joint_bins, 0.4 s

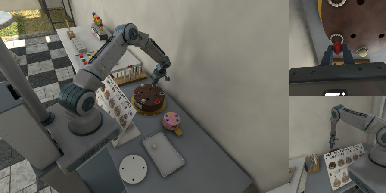R joints -14 60 -24 81 51 51 63, 668 58 136, 3 29 -96, -99 13 1, 23. Torso joints 608. Base. Camera -86 -489 882, 54 46 -70, 69 -72 6

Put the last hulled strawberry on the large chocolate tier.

128 129 128 126 128 128 129 50 128 128 128 128
